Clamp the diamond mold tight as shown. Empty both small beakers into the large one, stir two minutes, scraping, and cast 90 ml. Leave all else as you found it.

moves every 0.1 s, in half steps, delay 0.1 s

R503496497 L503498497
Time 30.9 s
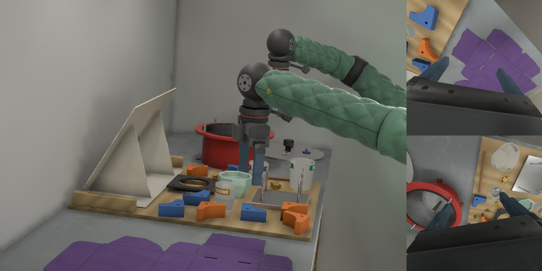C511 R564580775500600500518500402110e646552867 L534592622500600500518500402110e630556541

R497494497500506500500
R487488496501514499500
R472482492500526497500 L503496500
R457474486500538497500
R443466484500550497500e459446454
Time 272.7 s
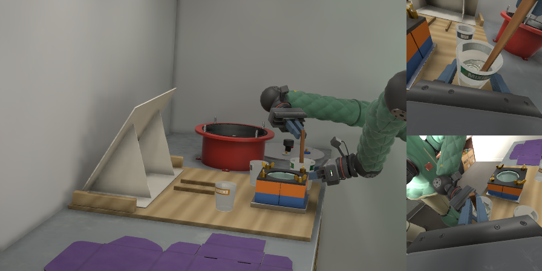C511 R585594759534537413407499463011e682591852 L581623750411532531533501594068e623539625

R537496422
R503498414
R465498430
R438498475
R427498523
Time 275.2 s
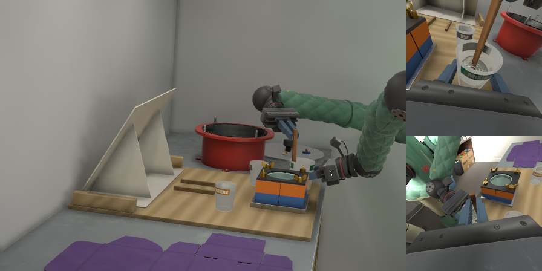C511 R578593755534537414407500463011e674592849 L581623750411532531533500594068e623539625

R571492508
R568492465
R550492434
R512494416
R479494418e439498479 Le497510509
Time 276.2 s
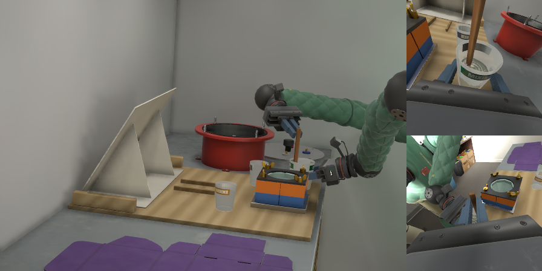C511 R578591749535537414407500463011e672591848 L581623750411532531533500594068e623539625

R542492563
R568492528
R575490484
R559490440
R532492416
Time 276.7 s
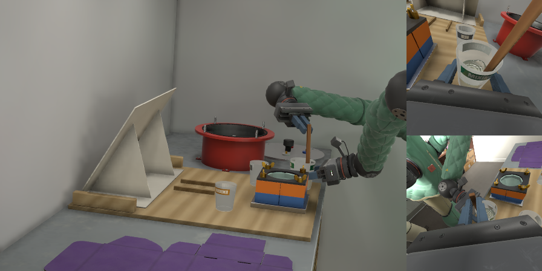C511 R590590756534537414407499463011e684591852 L581623750411532531533501594068e623539624

R489494417
R454492435
R431492482e429498472
R427492529e449496478
R451492567e483496492
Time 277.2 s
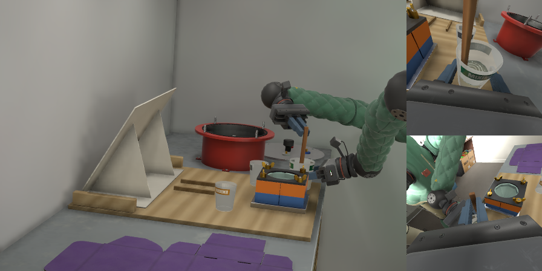C511 R581589744535537414407500463011e673591849 L581623750411532531533500594068e623539625

R488492581
R530492572
R563492547
R576494502
R573494463
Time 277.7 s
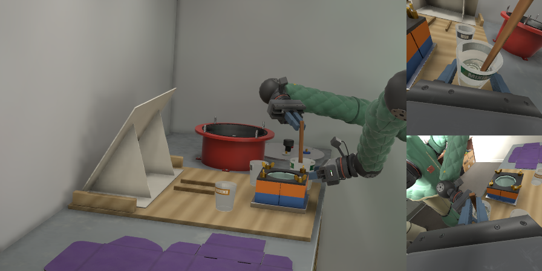C511 R584588760534537413407499463011e680591851 L581623750411532531533501594068e623539625

R546494425
R512496408
R465498424
R435498458
R424496512
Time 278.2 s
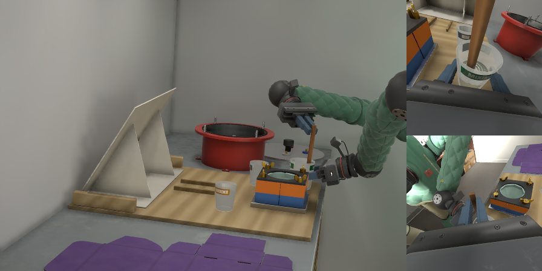C511 R587587743535537414407500462011e678591850 L581623749411532531533500594068e623539624

R434496553e463498483
R472494579
R512496582
R551498559
R575498521
